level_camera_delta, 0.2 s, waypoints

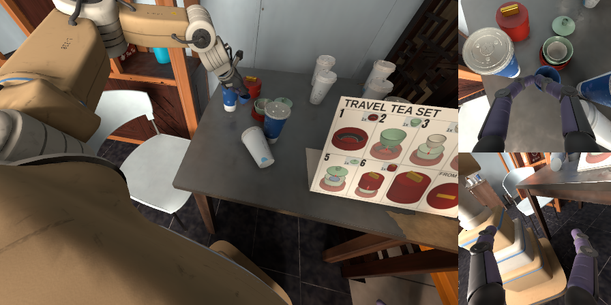R 308 508 -74, -68 28 68, 73 40 56, 126, tips 0 -74 146, 0 74 147. L 40 378 605, 34 79 51, 83 0 -56, 0, tips 0 7 145, 0 -6 146. Base. Camera 1287, 0 78 62, 100 0 0

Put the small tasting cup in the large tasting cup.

R500500500500500500500t500500500i500500500 L552503526502495499500t500485492i500521489 B500500500
